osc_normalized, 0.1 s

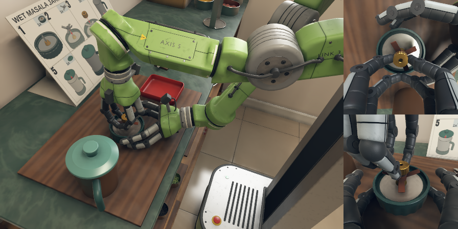R 506 256 41, 90 35 -25, 37 -93 0, 126, tips 19 -73 146, 18 69 147, -18 54 146, -18 -53 146. L 515 276 74, 0 0 -100, -100 7 0, 19, tips 18 17 146, 18 -18 146, -18 -4 142, -18 6 142. Base. Camera 262 664 568, 20 -67 -71, -93 -35 7

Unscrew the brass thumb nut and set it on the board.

[0.000, 0.000, 0.000, 0.000, 0.000, 0.000, -1.00, 0.000, 0.000, 0.000, 0.000, 0.000, 0.000, 0.000, 0.000, 0.000, 0.000, 0.000, 0.000, -0.022, -0.006, 0.001, 0.001, -0.001, 0.347, 0.94, 0.000, 0.000, 0.000, -0.003, -0.007, 0.007, 0.000, 0.000, 0.000, 0.000, 0.000, 0.000, 0.000, 0.000, 0.000]
